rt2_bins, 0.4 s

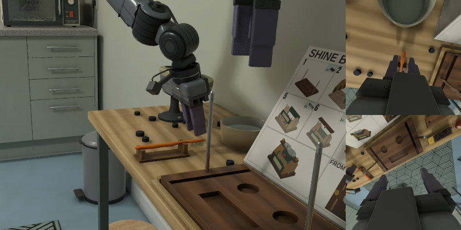R 299 -179 291, 0 0 -100, 0 -100 0, 94. L 282 169 65, 24 8 -97, 32 -95 0, 30. Base. Camera 137 -757 367, 9 96 -28, 100 -8 4

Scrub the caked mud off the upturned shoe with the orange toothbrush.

0 128 128 128 128 128 128 0 127 127 110 128 128 128 172 128 128 128
